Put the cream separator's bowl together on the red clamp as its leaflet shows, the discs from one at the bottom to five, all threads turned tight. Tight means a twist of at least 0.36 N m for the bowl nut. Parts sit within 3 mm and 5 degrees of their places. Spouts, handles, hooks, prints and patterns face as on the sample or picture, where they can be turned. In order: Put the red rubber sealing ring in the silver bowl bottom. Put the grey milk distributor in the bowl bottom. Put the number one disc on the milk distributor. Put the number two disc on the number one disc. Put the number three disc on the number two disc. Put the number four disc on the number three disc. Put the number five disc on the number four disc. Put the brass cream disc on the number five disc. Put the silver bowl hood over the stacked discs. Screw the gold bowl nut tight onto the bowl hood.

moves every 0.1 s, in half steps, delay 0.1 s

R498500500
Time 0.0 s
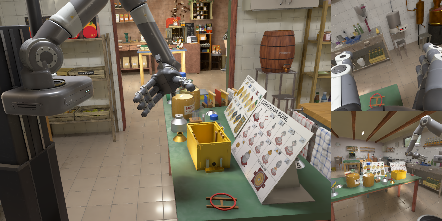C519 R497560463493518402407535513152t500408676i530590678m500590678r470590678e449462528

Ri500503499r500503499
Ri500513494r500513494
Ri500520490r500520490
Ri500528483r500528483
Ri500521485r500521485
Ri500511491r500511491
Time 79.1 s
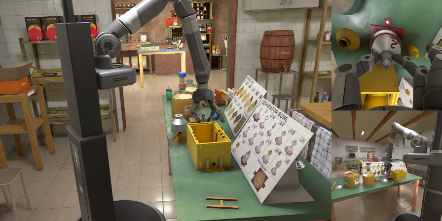C519 R547633589504600500599496511032t500471675i530596676m500526678r470595676e508471587

R497526500
R496510499
hold
R499502499
hold
hold
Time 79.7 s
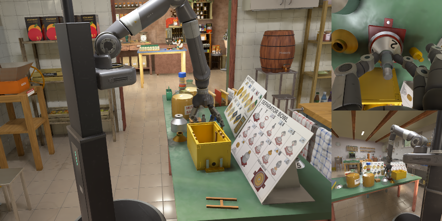C519 R547636589504600500599496511032t500471675i530595676m500526678r470595676e510473587

Rt500505499i500499500m500493498
Rt500502500m500497500
Rt500499500i500501500m500501500
Rt500498500i500501500m500502500
Rt500496500m500503500
Rt500495500m500504500
Rt500493500i500514492m500507500r500514492
Rt500495500i500517490m500506500r500517490
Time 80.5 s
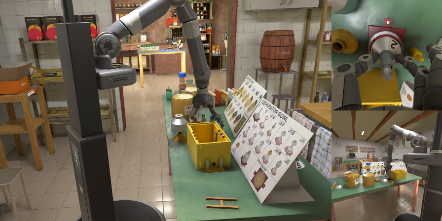C519 R547636589504600500599496511041t500466676i530596676m500530678r470596676e510473587

Ri500516490r500516490
Ri500515490m500502500r500516489
R497498500i500511492r500513490
R497480500i500509493r500509493
R497460497r500503497
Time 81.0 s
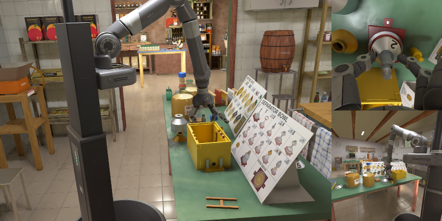C519 R547636589504600500599496511050t500462676i530621661m500535678r470621660e510473587

R497440486500506500500i500505496r500504496
R501426470499514501500i500502498
R507420452499522501500r500505496
R509422436500528503500i500502498r500503497
R513428426500534503500r500503497
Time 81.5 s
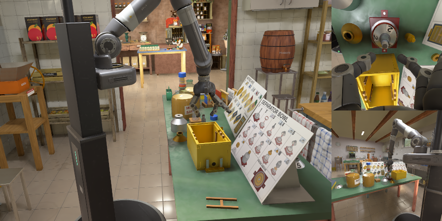C519 R549614579503600499600497495050t500462676i530622659m500535678r470624658e498458583

R514432422500536503500
R514434422500534503500
R512434421501536501500e481484490
R512436421501536501500e486488492
R513440426500532503500
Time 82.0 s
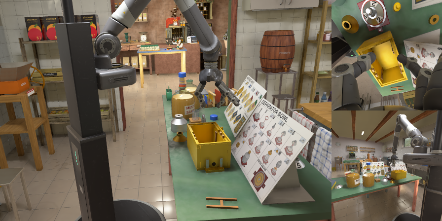C519 R553597559502600500593498464050t500462676i530623659m500535678r470625657e491451578

R509454439500526503500
R505470457499520501500
R502486477499510501500
R500496494500502500500
hold
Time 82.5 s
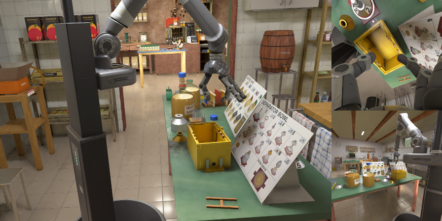C519 R555587547500600500585500447050t500462676i530623659m500535678r470625657e489448575

hold
B501500501
B508500509
B522500523
R501502507 B536501537
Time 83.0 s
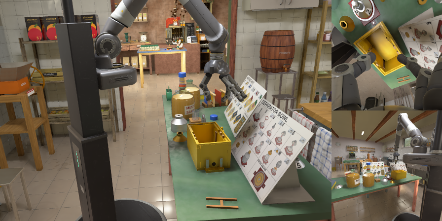C519 R558587552501600501587500450050t500462676i530623659m500535678r470625657e492448580

R501504518 B547502549
B554503556
R492498522 B556503557
B552502551
B543502543
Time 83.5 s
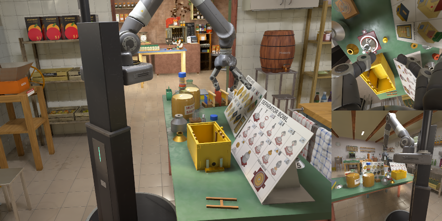C519 R579588604500600499595499469050t500462676i530623659m500535678r470625657e508448614

R503500475 B530501533
B515501516
R504504500
hold
hold
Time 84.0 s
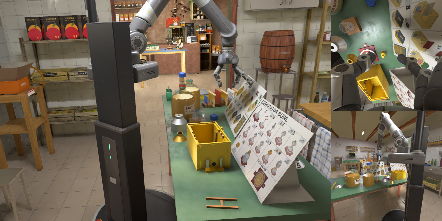C519 R583588616500600499597500475050t500462676i530623659m500535678r470625657e513449624

hold
hold
hold
hold
hold
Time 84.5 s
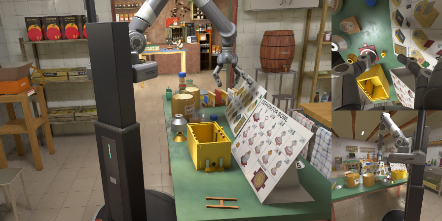C519 R583588616500600500597499474050t500462676i530623659m500535678r470625657e513449624

hold
R502498499
R513494486
R528490468
R546482451
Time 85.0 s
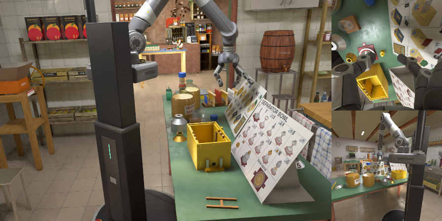C519 R585587614500600500597499475050t500462676i530623659m500535678r470625657e513450623

R561472436500498500500
R567470428
R569476427500498500500
R571484426
R573494425500498500500
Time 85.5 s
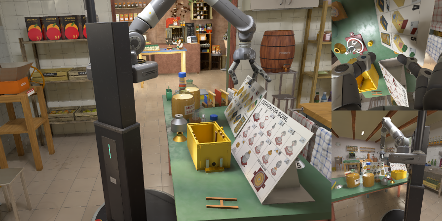C519 R605580593500600500597500476050t500462676i530623659m500535678r470625657e524457614

R573504422
R573514425499498498500
R570528429
R565542432501498497500
R559558437501498497500
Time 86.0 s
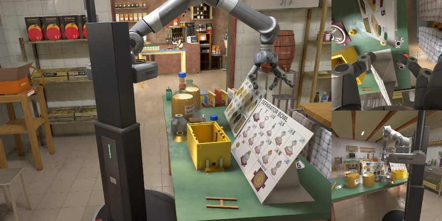C519 R624586573499600500598501478050t500462676i530623659m500535678r470625657e540475602

R552572446499498498500
R543586458499498498500
R533594468
R522600478
R515604485
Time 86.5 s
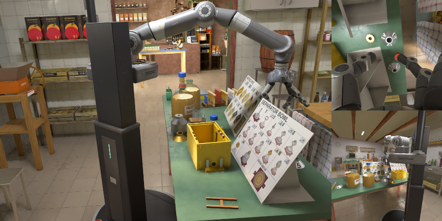C519 R635606561499600500598501479050t500462676i530623659m500535678r470625657e549496593

R509604492501498497500
R505600497
R503582501
R501558502
R501530502
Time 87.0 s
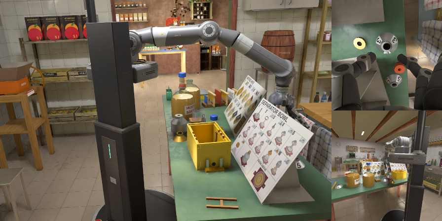C519 R636632560499600501598501480050t500462676i530623659m500535678r470625657e553518588

R500508500499500498500
R501498502
hold
hold
hold
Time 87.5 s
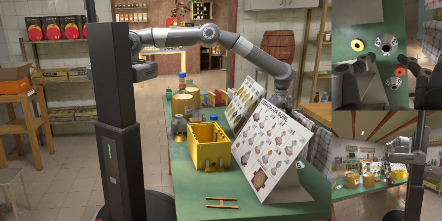C519 R637634560500600500598500480050t500462676i530623659m500535678r470625657e553520588

hold
R500498500
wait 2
R500500500
hold
R500510500
R500528500
R499542498
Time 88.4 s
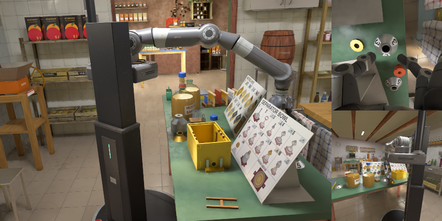C519 R637636560500600500598500480050t500462676i530623659m500535678r470625657e553521588

R499546498
R498544501
R498540501
R500528500
R502512499
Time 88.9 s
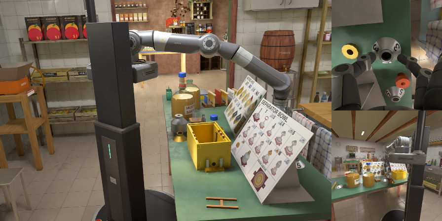C519 R636648560500600500598500480050t500462676i530623659m500535678r470625657e552534586

hold
hold
Rt500504500i500502498m500496500
Rt500505500m500495500
Rm500495500
Rt500505500m500495500
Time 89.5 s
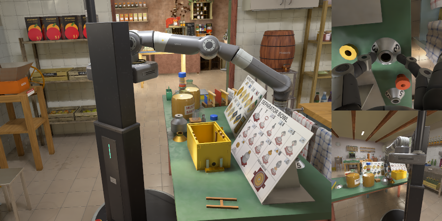C519 R637648560500600500598500480043t500466676i530622660m500532678r470625657e552534585

Rt500505500m500495500
Rt500505500m500495500
Rt500500501m500499500
Rt500502499i500502498m500495498r500498502
Rt500504498i500499501m500492497r500493506
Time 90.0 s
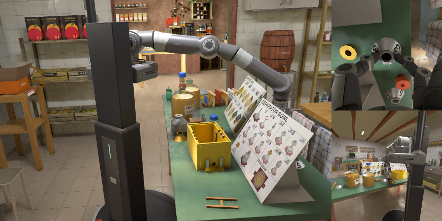C519 R637648560500600500598500480036t500469676i530622660m500528678r470625657e552534585

Ri500496503m500493498r500493506
R498498501t500506499i500496503m500493499r500492506
Ri500496503r500492506
R500498500t500505499i500494504r500492506
R500498500t500505499i500493505m500493498r500492505
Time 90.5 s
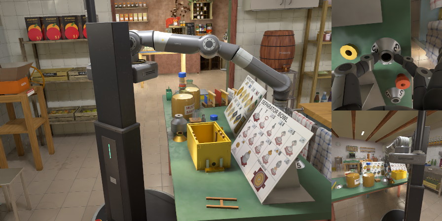C519 R637648560500600500598500480032t500471676i530616664m500526678r470614666e553533586

R500492500t500506498i500492505m500491497r500493504
R500474500t500507498i500492505m500490497r500493504
R500452500i500492505r500492505
R500424500i500492505r500492505
R498404501i500493504r500493503
